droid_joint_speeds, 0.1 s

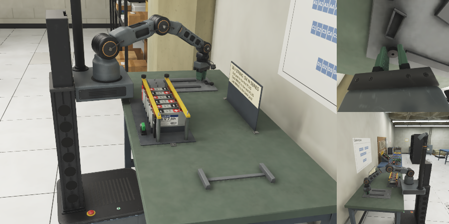R joints -14 68 54 0 58 75, 649 144 30, 0 0 -100, -88 -47 0, 24. Torso joints 579. Base. Camera -170 -1730 739, 28 86 -42, 95 -30 4

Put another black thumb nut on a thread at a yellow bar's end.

[0.00, -0.06, 0.03, 0.00, 0.03, 0.00, 1.00, 0.000, 0.000, 0.000, 0.00]
